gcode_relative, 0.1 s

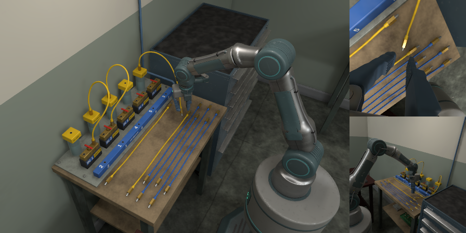R 566 -121 79, 1 -18 -98, -82 -56 10, 29. Base. Camera 175 866 1051, 30 -65 -70, -90 -44 3

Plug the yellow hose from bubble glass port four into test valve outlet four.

G91 G1 X3.8 Y-5.1 Z-5.3
